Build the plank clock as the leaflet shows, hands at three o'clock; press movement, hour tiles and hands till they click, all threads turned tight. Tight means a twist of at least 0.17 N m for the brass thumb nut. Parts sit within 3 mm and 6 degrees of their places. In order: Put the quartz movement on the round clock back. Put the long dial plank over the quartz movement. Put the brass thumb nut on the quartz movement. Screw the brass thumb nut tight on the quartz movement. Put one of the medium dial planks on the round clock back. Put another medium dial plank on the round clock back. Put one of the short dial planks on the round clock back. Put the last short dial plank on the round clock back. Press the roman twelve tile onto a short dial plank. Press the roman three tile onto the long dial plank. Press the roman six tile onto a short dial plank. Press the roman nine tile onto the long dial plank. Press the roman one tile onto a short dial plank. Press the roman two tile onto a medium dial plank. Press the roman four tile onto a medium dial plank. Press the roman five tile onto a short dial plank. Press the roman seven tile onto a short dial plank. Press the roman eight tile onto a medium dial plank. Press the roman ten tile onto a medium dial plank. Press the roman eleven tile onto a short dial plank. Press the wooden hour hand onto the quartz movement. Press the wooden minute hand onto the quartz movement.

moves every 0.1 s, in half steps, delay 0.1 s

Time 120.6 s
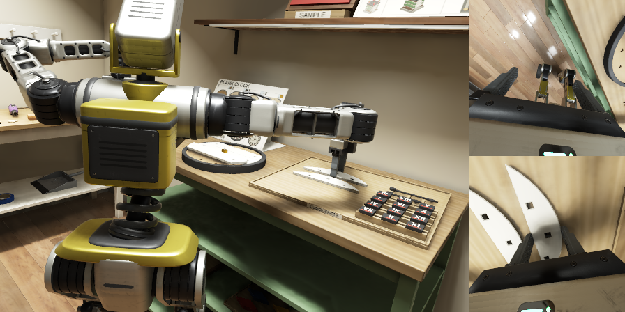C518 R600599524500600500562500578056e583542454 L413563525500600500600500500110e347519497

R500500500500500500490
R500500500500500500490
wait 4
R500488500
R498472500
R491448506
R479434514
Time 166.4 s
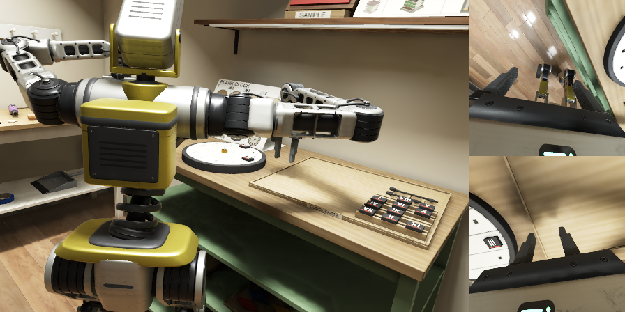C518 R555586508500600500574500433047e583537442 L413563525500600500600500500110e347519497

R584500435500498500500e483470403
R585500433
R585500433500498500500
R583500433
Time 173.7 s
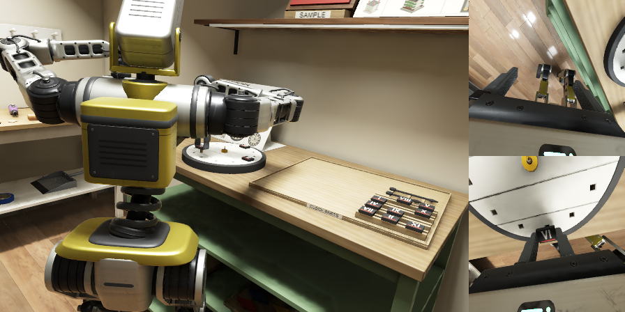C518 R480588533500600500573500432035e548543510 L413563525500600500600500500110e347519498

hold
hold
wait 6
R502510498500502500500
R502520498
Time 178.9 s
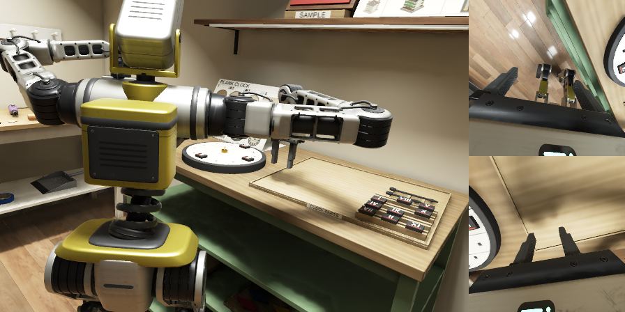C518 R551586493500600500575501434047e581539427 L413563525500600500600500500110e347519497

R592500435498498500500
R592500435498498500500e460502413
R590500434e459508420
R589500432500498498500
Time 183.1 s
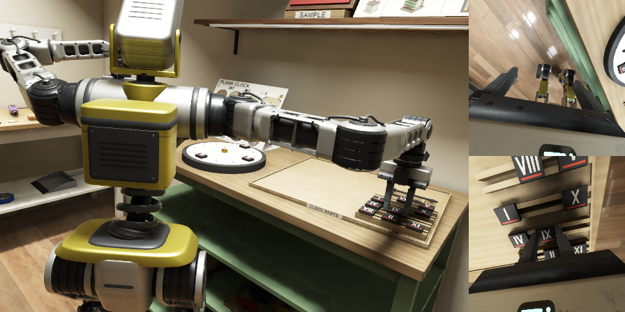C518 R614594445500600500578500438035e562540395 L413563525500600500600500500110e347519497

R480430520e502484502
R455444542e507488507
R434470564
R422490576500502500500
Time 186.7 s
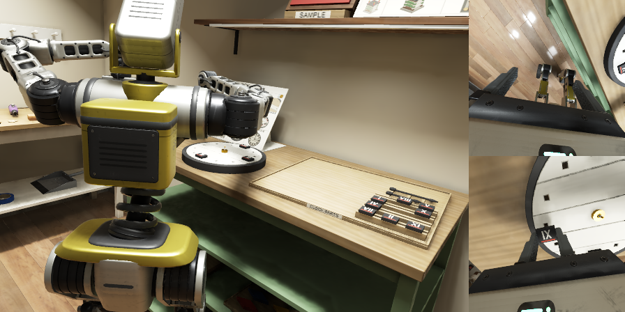C518 R479587575500600500573500432035e524543520 L413563525500600500600500500110e347519497

hold
hold
hold
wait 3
R498510500
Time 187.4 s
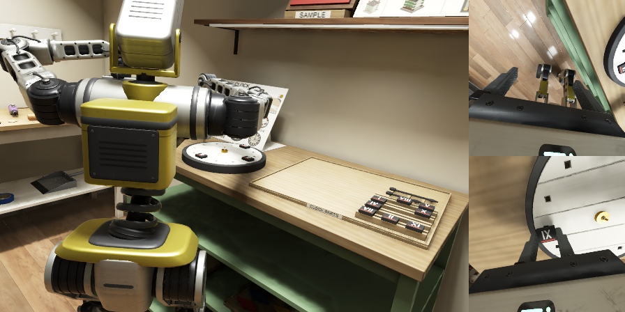C518 R479588575500600500573500432035e524543519 L413563525500600500600500500110e347519497

R498520500
R500528500
R500528500500502500500
R500530500
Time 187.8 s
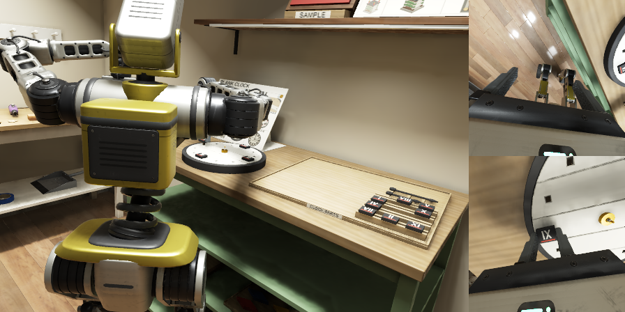C518 R479593575500600500573500431035e525546519 L413563525500600500600500500110e347519497

R500528500
R500526500
R500530500
hold
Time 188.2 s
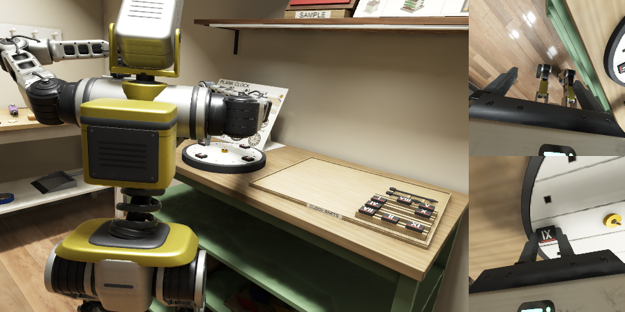C518 R479595575500600500573500431035e524547519 L413563524500600500600500500110e347519498

hold
R502522500
R502516500
R500508500
R500504500
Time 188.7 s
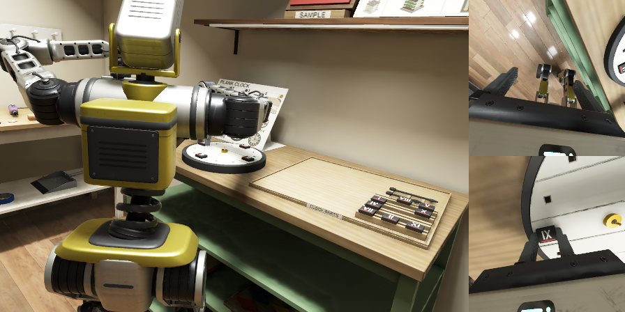C518 R479595575500600500573500431035e525547519 L413564525500600500600500500110e347519497

R500502500
hold
hold
R500500500
R500498500
R500496500
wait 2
R500496500500500500512
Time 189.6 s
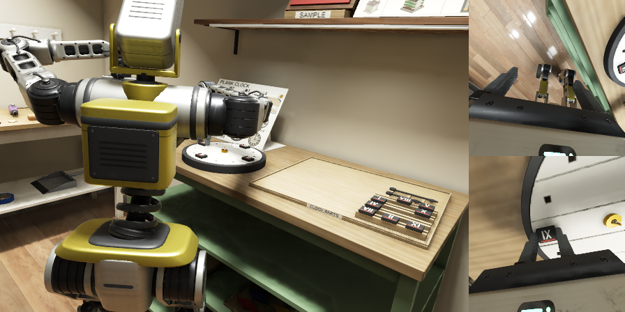C518 R479595575500600500572500431035e525547519 L413563525500600500600500500110e347519497

hold
hold
hold
R500494500
R500480500
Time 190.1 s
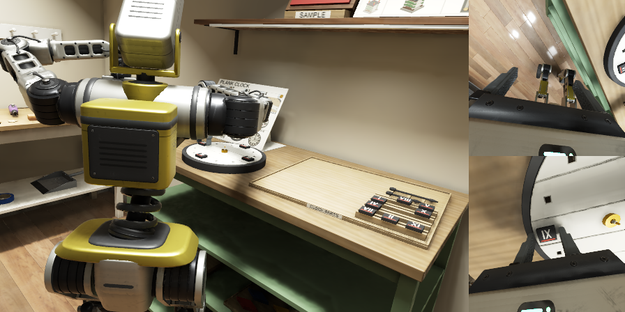C518 R479594575500600500572500431047e525546519 L413563525500600500600500500110e347519497

R513468488
R534460470500498500500
R561468451
R578484436
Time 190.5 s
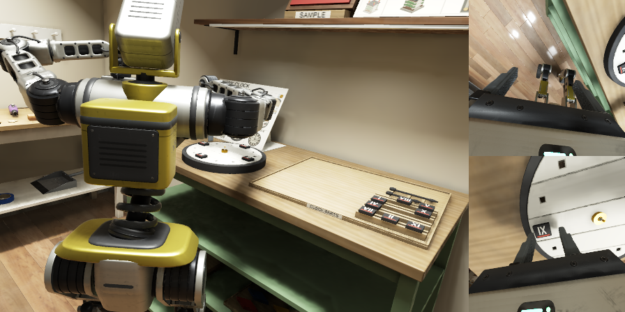C518 R484587570500600501573501432047e534544517 L413563525500600500600500500110e347519497

R585498429
R586502427498498500500
R586502427
R586502427498498500500
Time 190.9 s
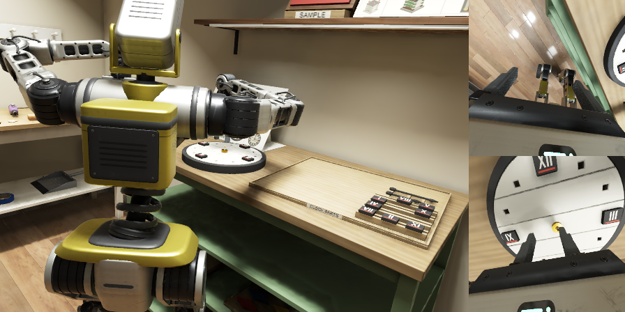C518 R504586554500600501574501432047e555546505 L413563525500600500600500500110e347519497

R588502426
R588500426498498500500
R586500427
R586502427
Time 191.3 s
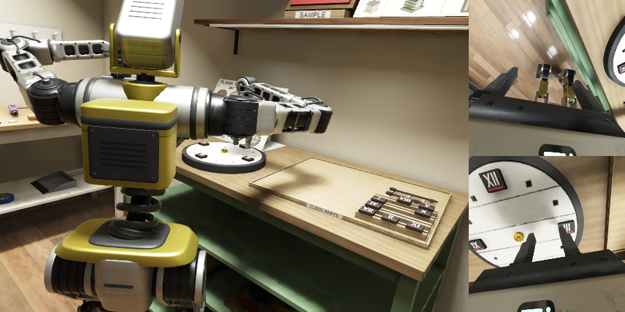C518 R520586540500600501574500433047e571546487 L413563525500600500600500500110e347519497

R588502428498498500500
R588500426
R586500427
R586500427500498500500
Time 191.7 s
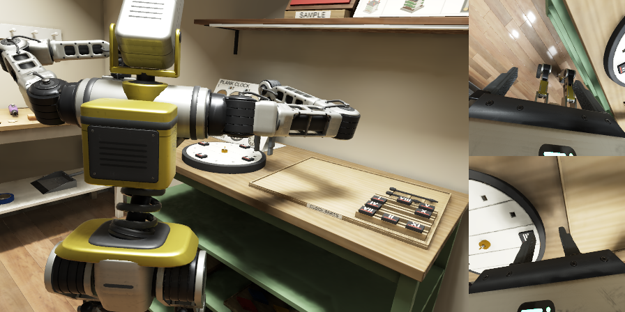C518 R539586524500600500575500434047e581543463 L413563525500600500600500500110e347519497

R586500427
R586500427498498500500
R586500427
R585500429e488484396
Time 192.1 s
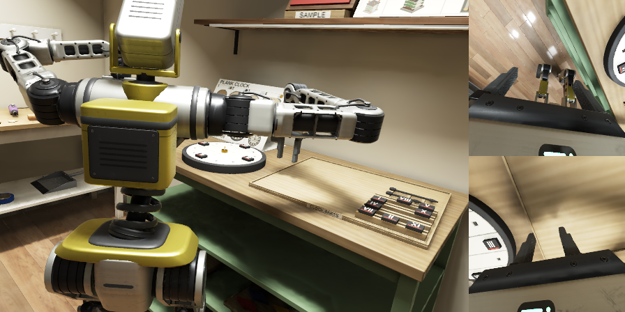C518 R558586509500600500576500435047e583538439 L413563525500600500600500500110e347519497

R586500427500498500500e480492404
R588500428
R588500428
R586500427
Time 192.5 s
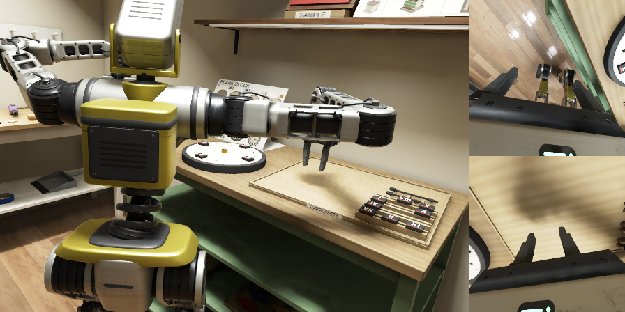C518 R576586493499600500577501436047e578535419 L413563525500600500600500500110e347519497

R585500429498498498500e473496442
R585500429e475498452
R585500429500498500500e479500463
R583500429500498500500e481500470
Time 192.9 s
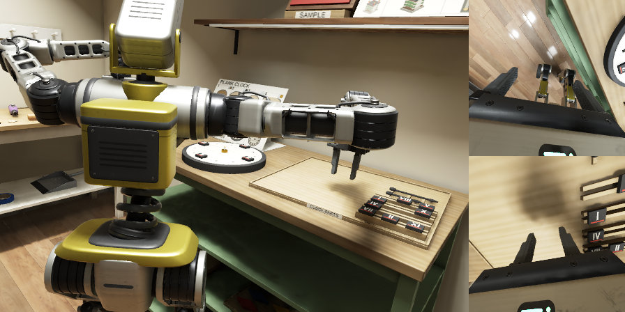C518 R595586478500600500577500436047e572535408 L413564525500600500600500500110e347519497

R574500437
R561502449
R544506464
R524512480
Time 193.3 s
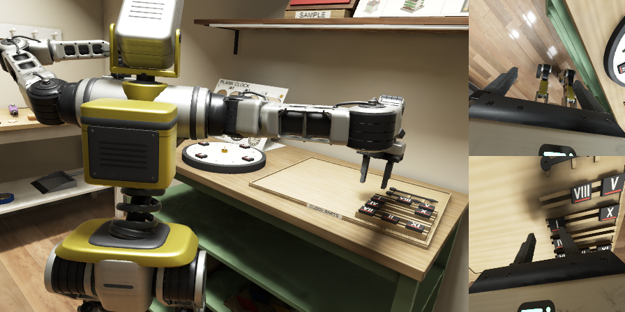C518 R610587464500600500578501437047e570534405 L413563525500600500600500500110e347519497

R510512492
hold
hold
hold
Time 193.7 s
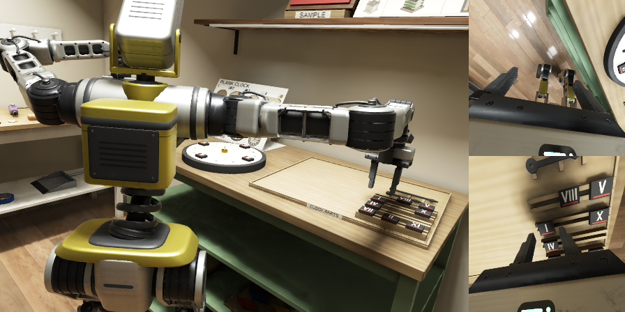C518 R612588463500600500578500437047e570534405 L413563525500600500600500500110e347519497

R500500500500498500500
hold
hold
R500508502
R500518502
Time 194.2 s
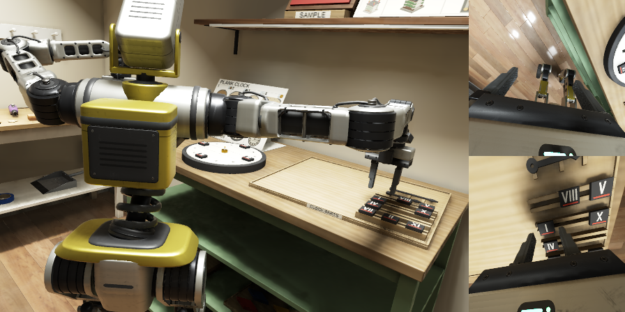C518 R612589463500600500578500438047e570534405 L413563525500600500600500500110e347519497

R500528502
R500530500
R500524500e502512500
R500516500500498500500
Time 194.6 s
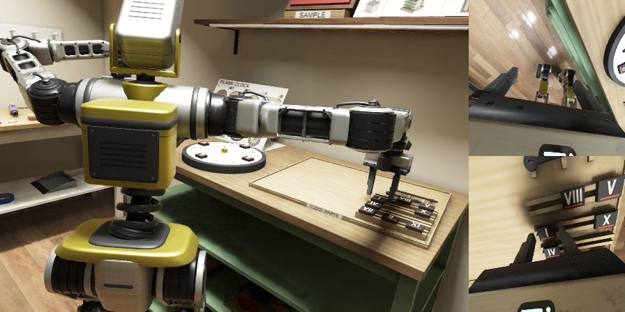C518 R612595464500600500578500438047e570536405 L413563525500600500600500500110e347519498

R500510500
hold
hold
R500498500500500500460
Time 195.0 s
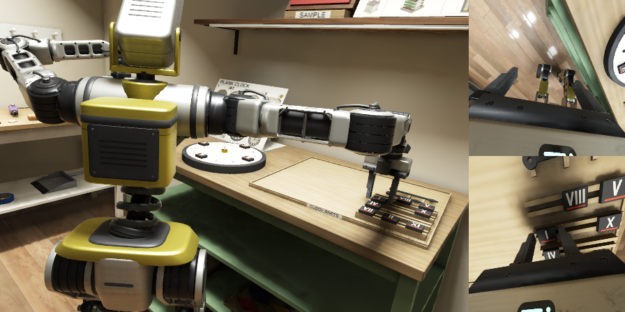C518 R612596464500600500579500438047e570536405 L413563525500600500600500500110e347519498

R500498500500500500460
R500500500500500500460
hold
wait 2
R500486500
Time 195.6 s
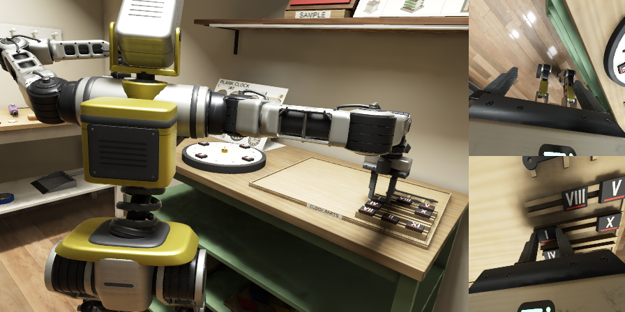C518 R612596464500600500579500438035e570536405 L413563525500600500600500500110e347519498

R498468502
R490444510
R479428522
R460444549500502500500e512494521
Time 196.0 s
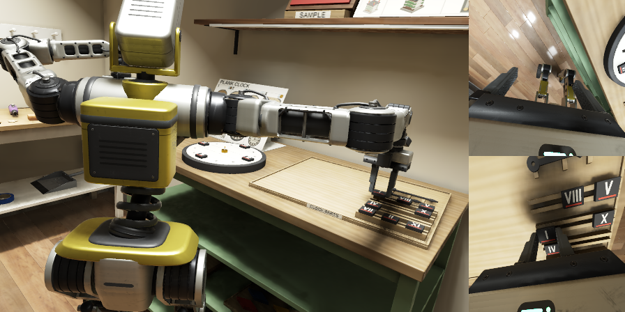C518 R610587465500600500579500438035e570534405 L413563525500600500600500500110e347519498

R441472574e520502533
R430492586e526504544
R428498588500502500500e528502552
R428500588500504500500e529506559
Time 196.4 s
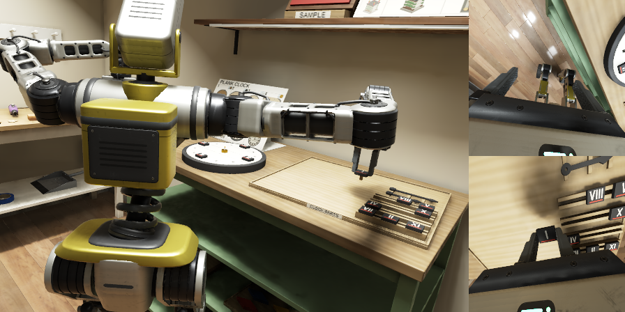C518 R596581483501600500578500437035e575534414 L413563525500600500600500500110e347519497

R428500588
R428502586500502502500
R428502586
R428500586502502500500
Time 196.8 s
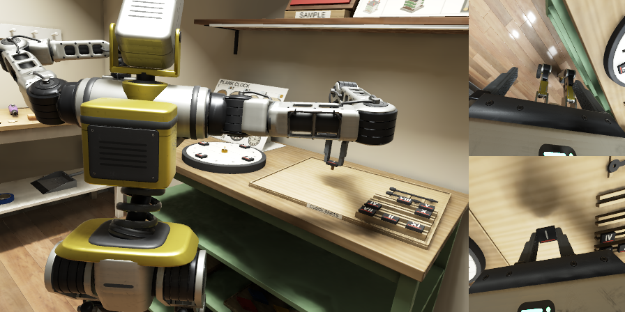C518 R580581501500600499577500436035e581536430 L413563525500600500600500500110e347519497

R428500588502502500500
R428500588500502500500
R430500588500502500500
R430500586502502500500
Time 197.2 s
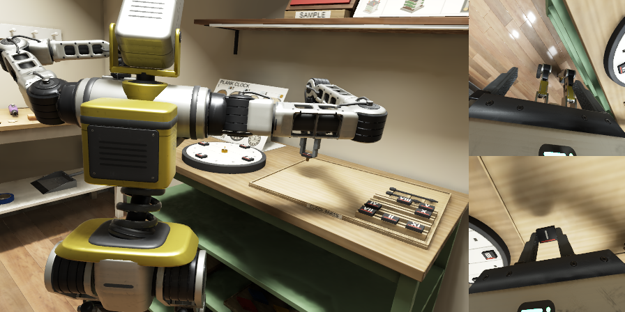C518 R566581518500600499576500435035e583540452 L413563525500600500600500500110e347519497

R428500586502502500500
R428500586500502500500
R428500588500502500500e465512605
R428500588e458506598
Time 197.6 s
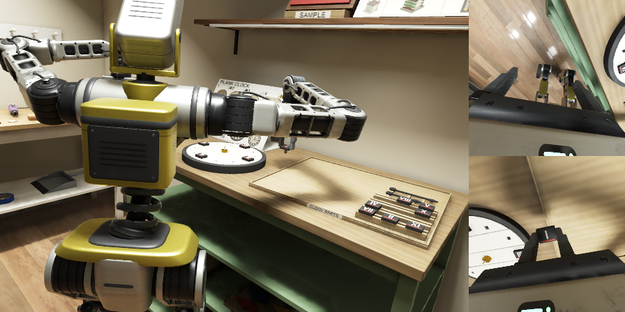C518 R551581536500600499575500433035e577545476 L413563525500600500600500500110e347519497

R428500586502502500500e451500594
R430502584502504500500e444504589
R435504581e441500580
R447518563e449506561
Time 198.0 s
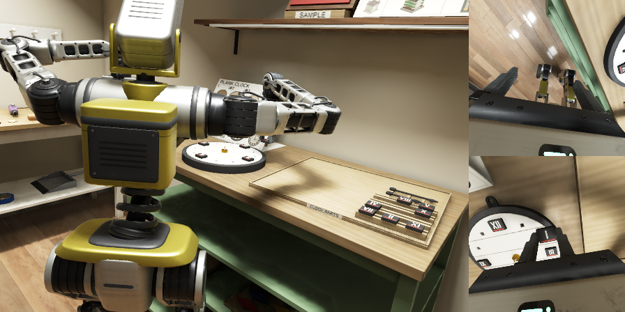C518 R535581555500600500573500432035e565545495 L413563525500600500600500500110e347519497

R465530544e466510536
R483532523
R495526507
hold
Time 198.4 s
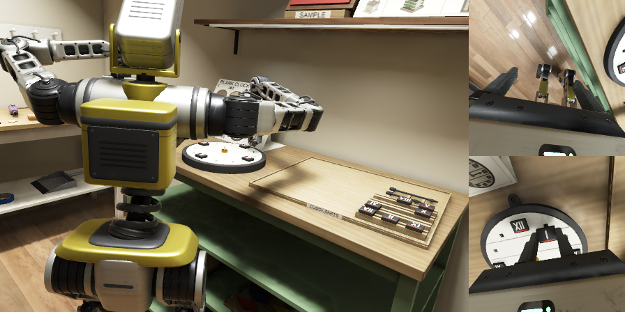C518 R529587563500600500573500432035e560547500 L413563525500600500600500500110e347519497

hold
R500500500
hold
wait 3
R502510500
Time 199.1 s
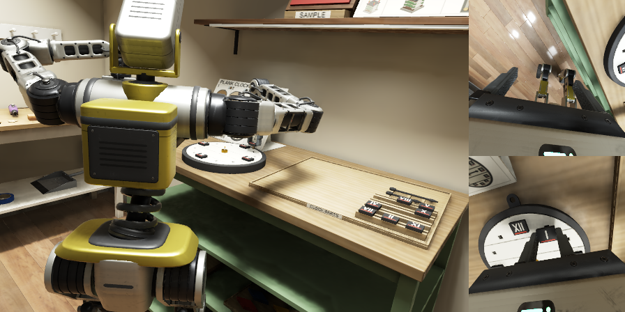C518 R529588563500600500573500432035e561547500 L413563525500600500600500500110e347519497

R502520502
R502526502
R500528500
R500530500
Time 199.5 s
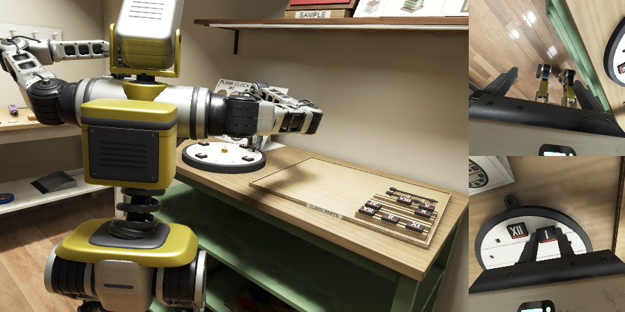C518 R529593563500600500573500432035e561549499 L413563525500600500600500500110e347519497

R500530500
R500526500
R500532500
R500534500
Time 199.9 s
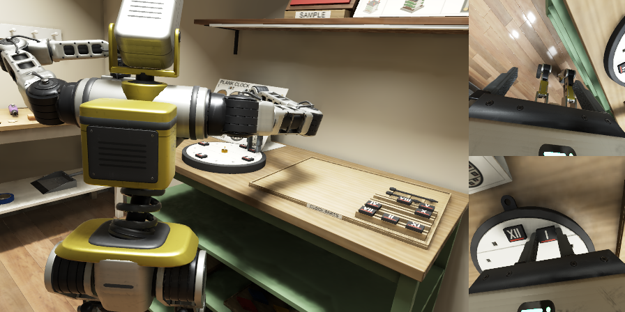C518 R529595563500600501573501432035e561550499 L413563524500600500600500500110e347519497

R500530500
R500524500
R500516500
R500510500
R500506500
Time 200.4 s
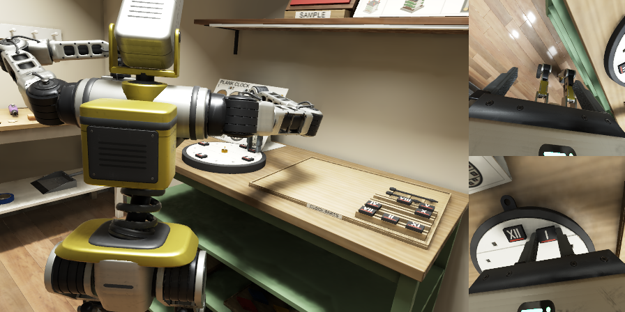C518 R529595563500600501573501432035e561550499 L413564525500600500600500500110e347519497

R500504500
hold
hold
R500500500
R500498500
R500496500
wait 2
R500496500498502500512
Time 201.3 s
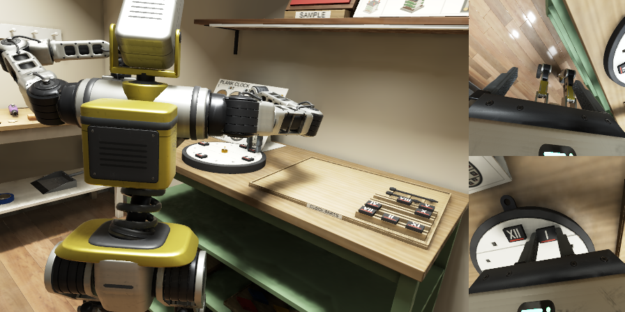C518 R529595563500600501573500432035e561550499 L413563525500600500600500500110e347519497

hold
hold
hold
R500494500
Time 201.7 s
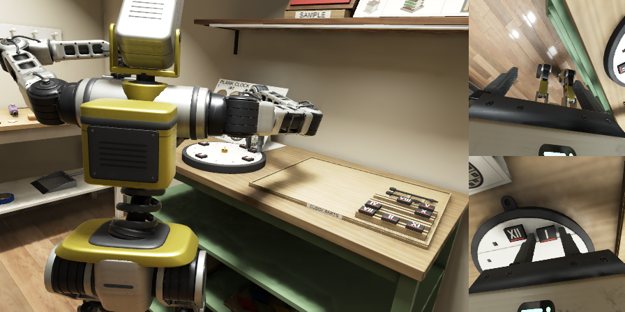C518 R529594563500600500573500431047e561550499 L413563525500600500600500500110e347519497

R500480500
R509468485
R525462458500498500500
R542470433
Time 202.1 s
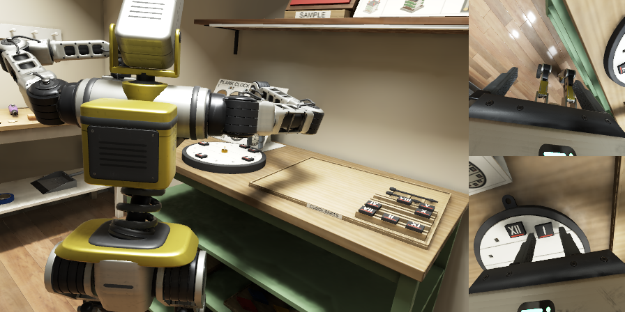C518 R532587557500600500573500432047e564548497 L413563525500600500600500500110e347519497

R552486414
R555498405500498502500
R558500401
R558500401498498500500
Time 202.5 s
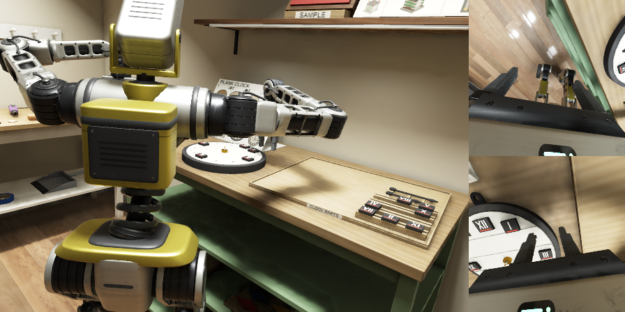C518 R544586537500600501574501433047e576546477 L413563525500600500600500500110e347519497

R558500401498498500500
R558502401
R558502401
R558500403500498500500
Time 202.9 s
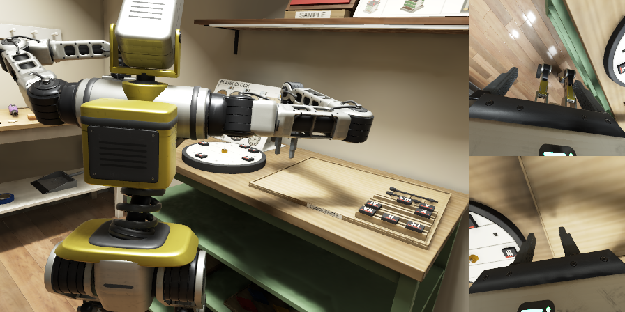C518 R557586516500600501574500433047e583541453 L413563525500600500600500500110e347519497

R558500403
R558500401498498500500e485468379
R558500401e475478389
R558500403498498500500
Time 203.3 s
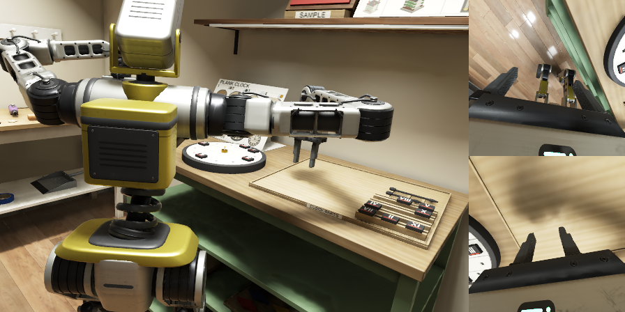C518 R570586495500600500575500434047e580535427 L413563525500600500600500500110e347519497

R558500403
R558500403500498500500
R558500403500498500500
R558500403e448498424
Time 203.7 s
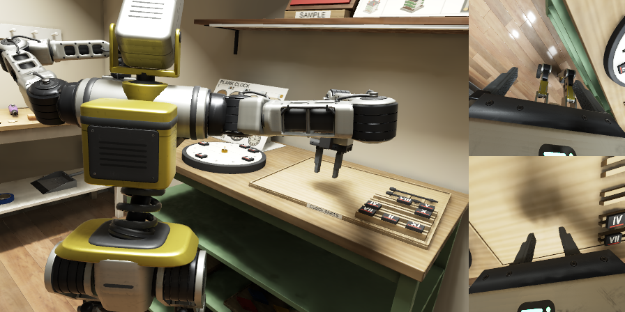C518 R580586477500600500576500435047e570530405 L413563525500600500600500500110e347519497

R560498404498498500500e450504435
R560500404e450502443
R558500403500498500500e452502452
R556500403500498500500e457506459
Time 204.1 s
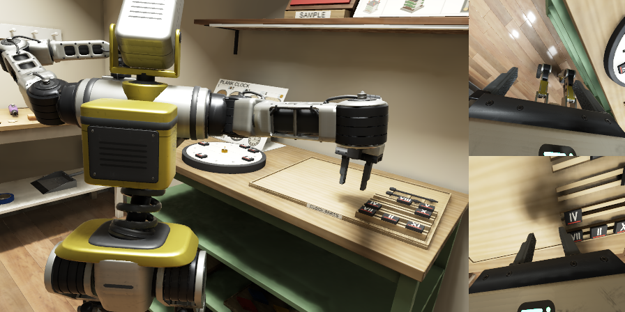C518 R593586456500600500577501436047e559531393 L413563525500600500600500500110e347519497

R555500405
R552500414498498500500e476512479
R544500431e489556486
R530506453e497580493 Le502500500
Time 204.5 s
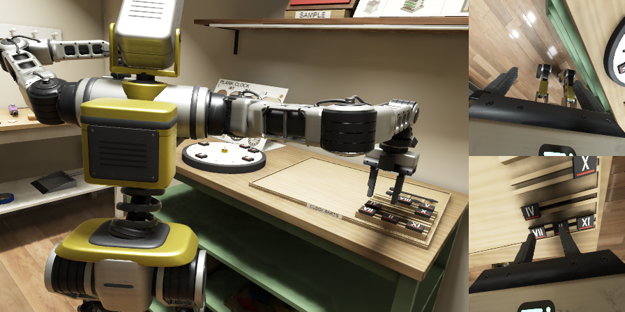C518 R604586438500600500578501437047e553537387 L413564525500600500600500500110e347519497

R515514474e500566500
R506512491e502532502
R502506498e502512502
hold
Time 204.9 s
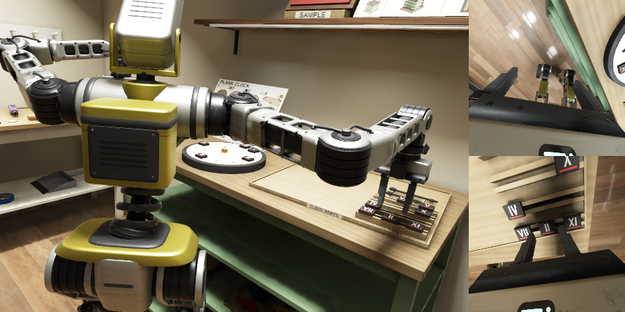C518 R606589435500600500578500437047e553546387 L413563525500600500600500500110e347519497

hold
hold
hold
R500508500e500508500
R500516500e500526502
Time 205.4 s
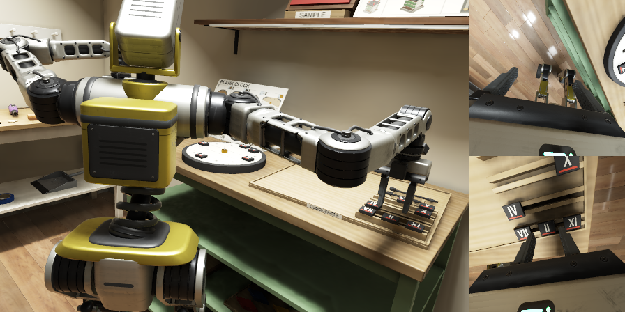C518 R606589435500600500578500437047e553546387 L413564525500600500600500500110e347519497

R500526500500498500500e499548506
R502530500e498570512
R500526500e499570516
R500516500e499550514
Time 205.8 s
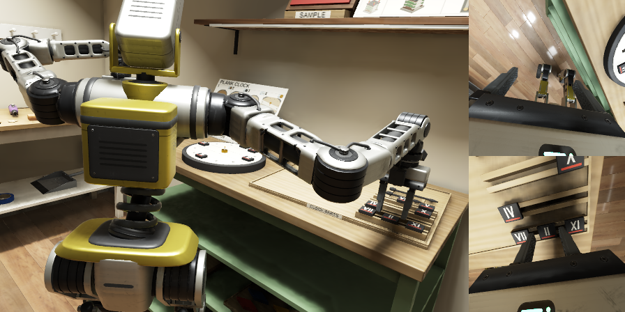C518 R606595435500600500578500438047e553559390 L413564525500600500600500500110e347519497

R500508500e500524508
Re501508504
hold
hold
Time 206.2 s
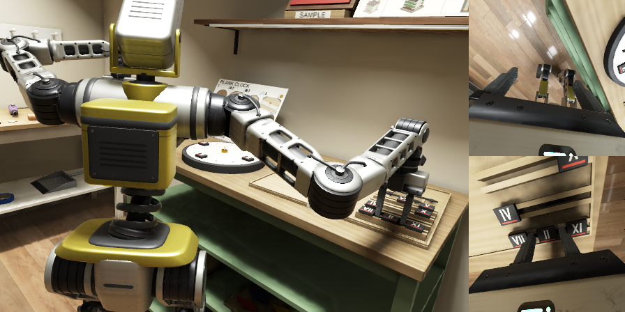C518 R606596435500600500578500438047e553562391 L413563525500600500600500500110e347519497

R500500500500500500460
R500500500500500500460
R500500500500500500465
hold
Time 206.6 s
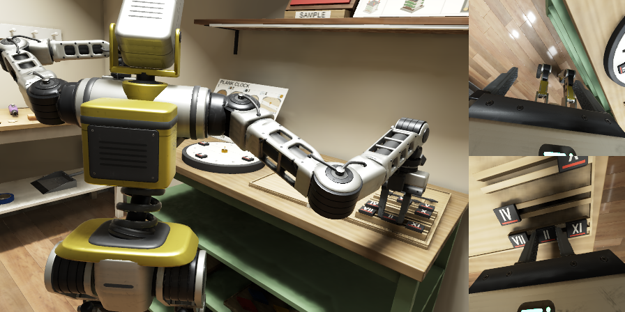C518 R606596435500600500578500438035e553562391 L413563525500600500600500500110e347519497

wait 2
R500486500e501482494
R500470502e502460488
R494444509e507432487
R486428522e508416489
